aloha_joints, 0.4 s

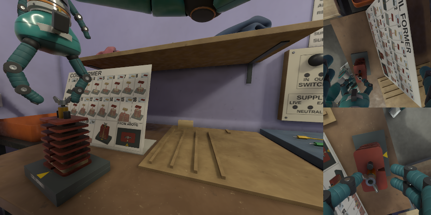R joints 134 9 -68 66 -80 98 125, 420 197 184, -2 1 -100, -79 62 2, 41, tips 0 -30 146, 12 28 147, -12 28 146. L joints 152 72 -89 67 -68 110 -10, 563 291 400, 14 -5 -99, 75 -64 14, 126, tips 0 75 145, 12 -74 147, -12 -74 147. Torso joints 357. Base. Head -3 6. Camera 184 -6 182, 99 -6 -10, -6 -100 0
[2.659, 1.261, -1.546, 1.168, -1.192, 1.912, -0.171, 1.00, 0.000, 0.075, 0.145, 0.012, -0.074, 0.147, -0.012, -0.074, 0.147, 2.340, 0.159, -1.190, 1.146, -1.405, 1.716, 2.185, 0.32, 0.000, -0.030, 0.146, 0.012, 0.028, 0.147, -0.012, 0.028, 0.146, 0.357, 0.000, 0.000, 0.000, -0.060, 0.098]

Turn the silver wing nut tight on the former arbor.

[2.659, 1.262, -1.546, 1.168, -1.192, 1.912, -0.171, 1.00, 0.000, 0.075, 0.145, 0.012, -0.074, 0.147, -0.012, -0.074, 0.147, 2.350, 0.123, -1.174, 1.189, -1.398, 1.717, 2.046, 0.33, 0.000, -0.030, 0.146, 0.012, 0.028, 0.147, -0.012, 0.028, 0.146, 0.357, 0.000, 0.000, 0.000, -0.061, 0.100]
